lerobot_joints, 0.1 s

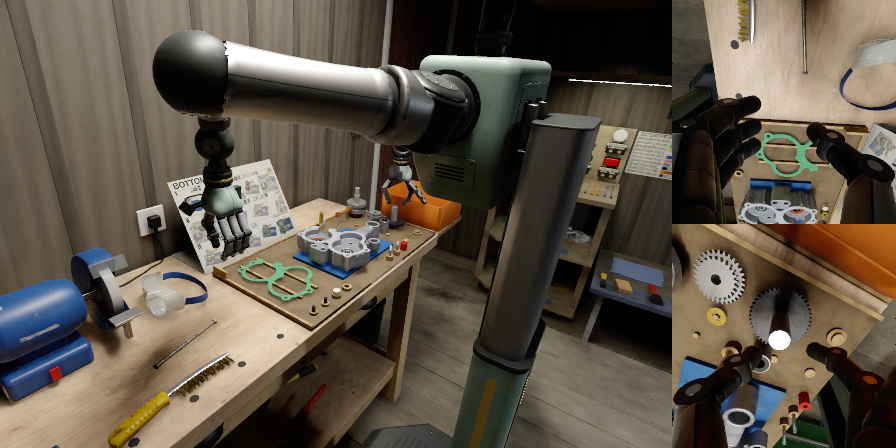R joints 91 72 -113 103 -69 -4 -90, 440 -437 128, -1 0 -100, -86 -51 1, 42, tips 0 -30 144, 23 103 129, 0 29 146, -23 103 129. L joints 112 66 -121 114 -77 4 -44, 451 370 232, -1 0 -100, 100 -1 -1, 42, tips 0 31 144, 23 -30 146, 0 -29 146, -23 -29 146. Torso joints 920. Base. Camera -198 833 632, 54 -74 -40, -80 -60 4
{"right_j1.pos": 91.2, "right_j2.pos": 71.7, "right_j3.pos": -113.2, "right_j4.pos": 103.4, "right_j5.pos": -68.6, "right_j6.pos": -4.2, "right_j7.pos": -89.6, "right_grip.pos": 33, "right_thumb_x.pos": 0.0, "right_thumb_y.pos": -30.3, "right_thumb_z.pos": 144.4, "right_index_x.pos": 23.0, "right_index_y.pos": 102.7, "right_index_z.pos": 128.9, "right_middle_x.pos": 0.0, "right_middle_y.pos": 29.1, "right_middle_z.pos": 146.4, "right_ring_x.pos": -23.0, "right_ring_y.pos": 102.8, "right_ring_z.pos": 128.9, "left_j1.pos": 112.4, "left_j2.pos": 65.6, "left_j3.pos": -120.7, "left_j4.pos": 114.4, "left_j5.pos": -77.2, "left_j6.pos": 4.3, "left_j7.pos": -43.5, "left_grip.pos": 33, "left_thumb_x.pos": 0.0, "left_thumb_y.pos": 30.8, "left_thumb_z.pos": 144.5, "left_index_x.pos": 23.0, "left_index_y.pos": -29.6, "left_index_z.pos": 146.3, "left_middle_x.pos": 0.0, "left_middle_y.pos": -29.0, "left_middle_z.pos": 146.3, "left_ring_x.pos": -23.0, "left_ring_y.pos": -29.3, "left_ring_z.pos": 146.5, "t1.pos": 920.4, "forward.pos": 0.0, "left.pos": 0.0, "turn_left.pos": 0.0}

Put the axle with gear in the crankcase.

{"right_j1.pos": 90.4, "right_j2.pos": 70.6, "right_j3.pos": -114.9, "right_j4.pos": 101.5, "right_j5.pos": -66.1, "right_j6.pos": -4.3, "right_j7.pos": -90.4, "right_grip.pos": 33, "right_thumb_x.pos": 0.0, "right_thumb_y.pos": -30.8, "right_thumb_z.pos": 144.5, "right_index_x.pos": 23.0, "right_index_y.pos": 102.7, "right_index_z.pos": 129.0, "right_middle_x.pos": 0.0, "right_middle_y.pos": 29.4, "right_middle_z.pos": 146.4, "right_ring_x.pos": -23.0, "right_ring_y.pos": 102.7, "right_ring_z.pos": 129.0, "left_j1.pos": 112.5, "left_j2.pos": 65.6, "left_j3.pos": -120.7, "left_j4.pos": 114.4, "left_j5.pos": -77.3, "left_j6.pos": 4.4, "left_j7.pos": -43.5, "left_grip.pos": 33, "left_thumb_x.pos": 0.0, "left_thumb_y.pos": 31.5, "left_thumb_z.pos": 144.4, "left_index_x.pos": 23.0, "left_index_y.pos": -29.4, "left_index_z.pos": 146.2, "left_middle_x.pos": 0.0, "left_middle_y.pos": -28.7, "left_middle_z.pos": 146.2, "left_ring_x.pos": -23.0, "left_ring_y.pos": -29.1, "left_ring_z.pos": 146.5, "t1.pos": 919.3, "forward.pos": 0.0, "left.pos": 0.0, "turn_left.pos": 0.0}
